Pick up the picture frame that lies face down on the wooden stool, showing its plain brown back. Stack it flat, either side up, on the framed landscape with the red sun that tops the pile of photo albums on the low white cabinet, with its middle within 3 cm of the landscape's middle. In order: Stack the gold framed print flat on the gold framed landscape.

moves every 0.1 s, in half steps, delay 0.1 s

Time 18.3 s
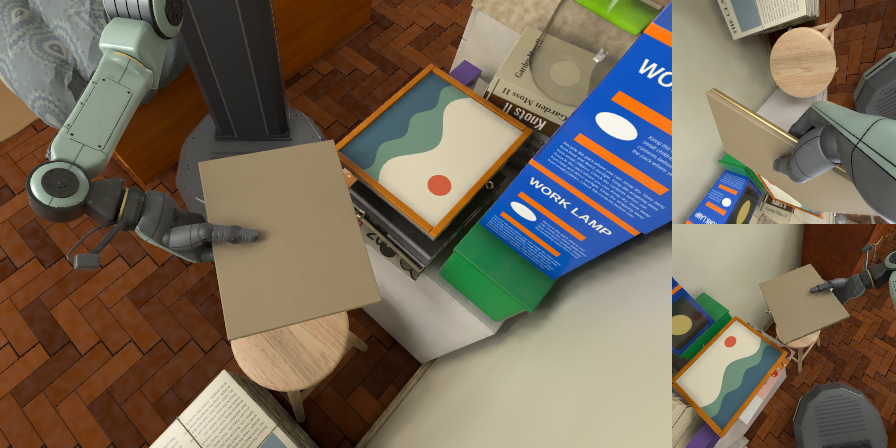C565 R468642310600494503506600498002t519544649i525565650m506564649r483562646e423607398

R571492532500464497500
R577496534500464497500
R583498537501462496500
R590502538501466496500
R595504535500470497500
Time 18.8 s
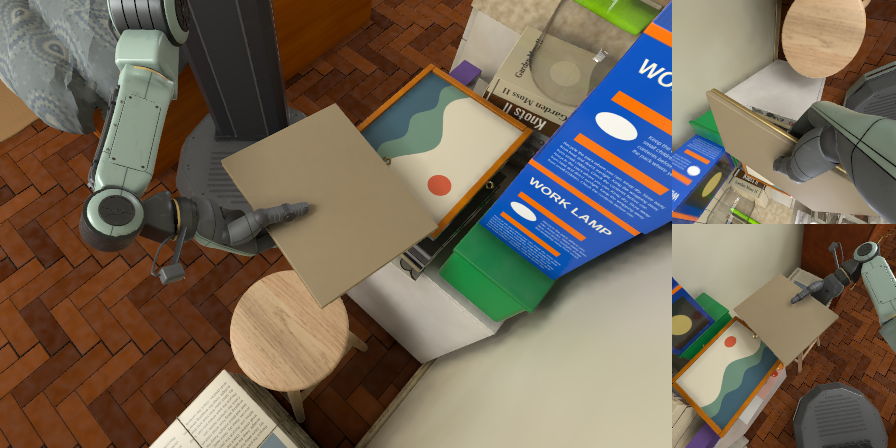C565 R486640320594492534509600499002t519544649i525565650m506564649r483562646e430603389

R589508530500478497500
R578512522501488496500
R560516520500494497500
R543518518501498499500
R529526516501502501500
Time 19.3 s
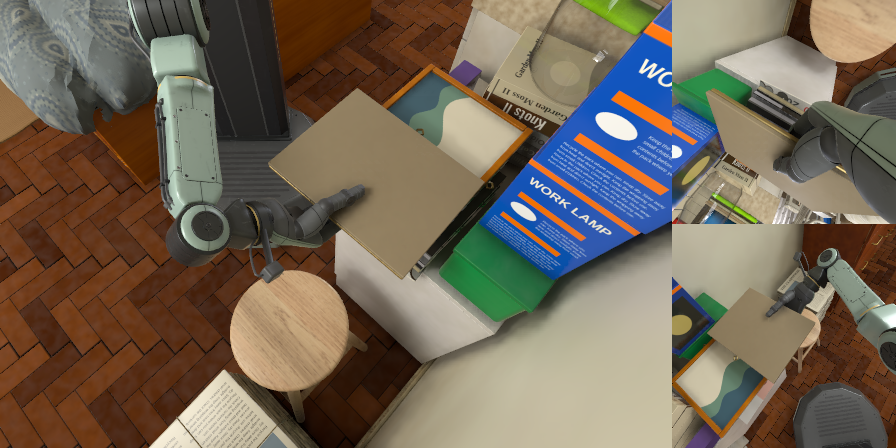C565 R511643329583489554512599502002t519544649i525565650m506564649r483562646e439599383

R518534513499502504500
R509534511499500504500
R506530508499500504500
R504524504499502504500m500493497r501494497
R501520501502502504500
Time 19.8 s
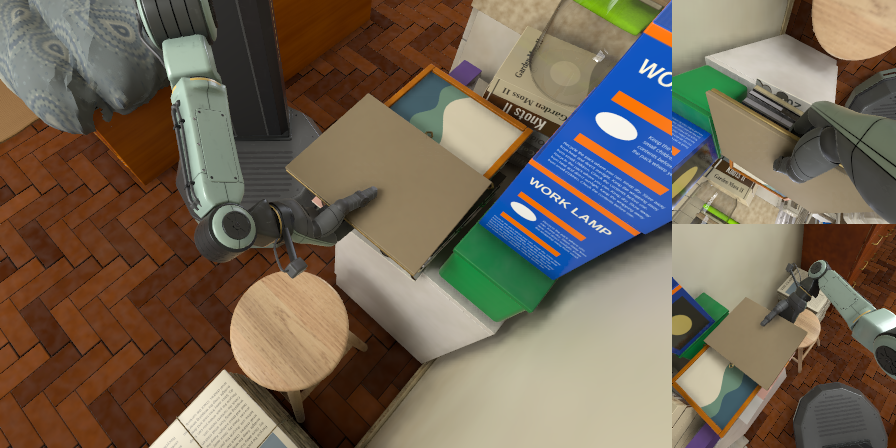C565 R515651332584491554510599501002t519544649i525565650m506564649r483562646e442599384

hold
R500502500
R499500501500500503500
hold
R500498500
